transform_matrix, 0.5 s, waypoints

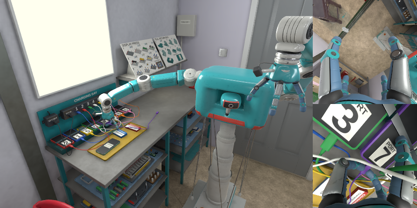R 401 -720 39, -16 -15 -98, -99 3 16, 6, tips 0 -9 112, 85 0 117, 0 11 113, -80 0 119. L 538 221 487, 0 -1 -100, 0 -100 1, 126, tips 0 73 123, 73 0 123, 0 -73 123, -73 0 123. Base. Camera 1191 211 741, -75 -50 -42, -55 84 -2
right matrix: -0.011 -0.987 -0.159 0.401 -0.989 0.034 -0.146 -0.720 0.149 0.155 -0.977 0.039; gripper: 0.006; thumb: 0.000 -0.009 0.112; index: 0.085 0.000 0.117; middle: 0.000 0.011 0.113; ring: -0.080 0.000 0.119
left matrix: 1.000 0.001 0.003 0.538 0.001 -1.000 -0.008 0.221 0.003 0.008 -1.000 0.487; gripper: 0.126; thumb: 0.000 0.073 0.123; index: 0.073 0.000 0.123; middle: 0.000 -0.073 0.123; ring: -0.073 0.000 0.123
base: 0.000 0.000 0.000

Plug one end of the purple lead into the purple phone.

right matrix: -0.010 -0.987 -0.159 0.398 -0.988 0.035 -0.150 -0.732 0.154 0.156 -0.976 0.041; gripper: 0.000; thumb: 0.000 0.013 0.088; index: 0.081 0.000 0.119; middle: 0.000 -0.021 0.071; ring: -0.077 0.000 0.121
left matrix: 1.000 0.001 0.003 0.538 0.001 -1.000 -0.006 0.218 0.003 0.006 -1.000 0.488
